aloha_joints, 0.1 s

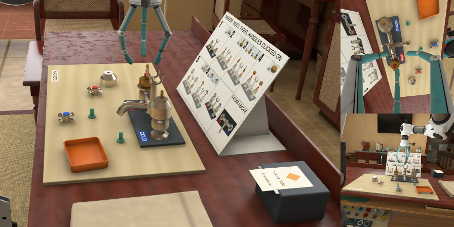R joints 64 39 -56 69 -115 98 68, 631 -264 197, 0 0 -100, -70 71 -1, 64, tips 0 -38 199, 33 19 199, -33 19 199. Torso joints 435. Base. Camera 298 -1375 626, 31 83 -45, 94 -33 6
[1.123, 0.687, -0.970, 1.212, -2.015, 1.708, 1.182, 0.37, 0.000, -0.038, 0.199, 0.033, 0.019, 0.199, -0.033, 0.019, 0.199, 0.435, 0.000, 0.000, 0.000]

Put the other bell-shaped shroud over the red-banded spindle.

[1.123, 0.612, -1.010, 1.249, -2.015, 1.707, 1.096, 0.37, 0.000, -0.039, 0.199, 0.033, 0.020, 0.199, -0.033, 0.020, 0.199, 0.435, 0.000, 0.000, 0.000]
